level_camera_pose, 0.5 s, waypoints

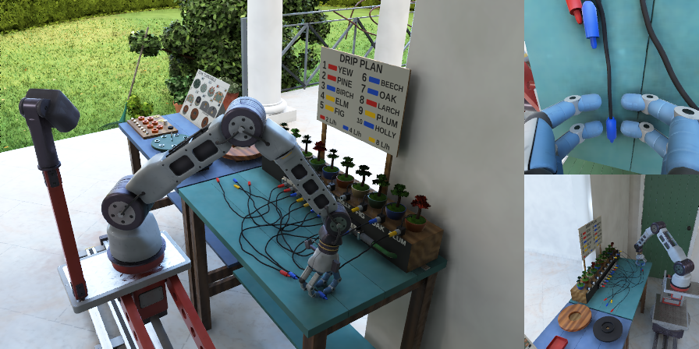R 167 915 1007, -16 98 -12, 80 20 56, 21, tips 19 -19 131, 18 19 130, -18 18 130, -18 -19 131. Base. Camera 915, 0 46 89, 100 0 0
R542729502484598488580520556021t500500500i500500500m500500500r500500500 B500500500

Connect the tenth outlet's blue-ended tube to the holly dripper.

R542729502484598488580520556011t500505500i500495501m500495501r500505500
